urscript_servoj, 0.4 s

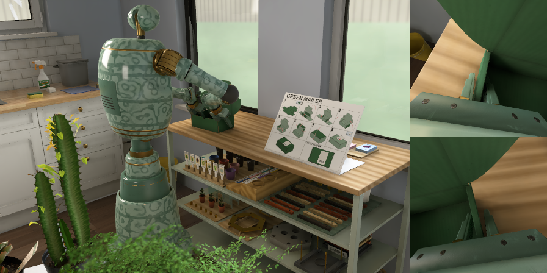R joints 60 32 -91 102 46 -88 105, 499 -136 27, 57 -6 -82, 4 -99 10, 24. L joints 50 21 -80 99 45 -106 117, 481 78 32, 56 12 -82, 14 -99 -5, 19. Torso joints 360. Base. Camera -992 -1754 677, 60 74 -31, 77 -64 -4
servoj([1.0522, 0.5636, -1.5964, 1.7843, 0.7981, -1.5412, 1.8386]) # right
rq_move(200) # right
servoj([0.8761, 0.3641, -1.3978, 1.7363, 0.7938, -1.8461, 2.0396]) # left
rq_move(212) # left
set_torso([0.360])
set_base([0.000, 0.000, 0.0000])

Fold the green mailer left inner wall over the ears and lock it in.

servoj([1.0354, 0.5594, -1.6090, 1.7627, 0.7398, -1.5137, 1.8493]) # right
servoj([0.8783, 0.3650, -1.3997, 1.7327, 0.7782, -1.8405, 2.0400]) # left
rq_move(233) # left
set_base([0.000, 0.000, 0.0001])
